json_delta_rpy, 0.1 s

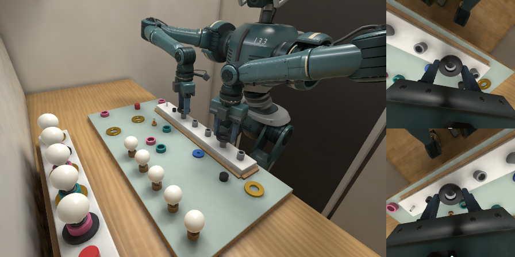R 331 -94 920, 0 0 -100, 27 96 0, 55. L 331 146 919, 0 0 -100, -26 97 0, 54. Base. Camera 775 523 1287, -54 -66 -52, -80 60 5

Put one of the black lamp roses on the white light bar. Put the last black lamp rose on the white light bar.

{"right": {"position": {"x": -0.8, "y": 0.4, "z": -1.0}, "grip": 0.41}, "left": {"grip": 0.40}}
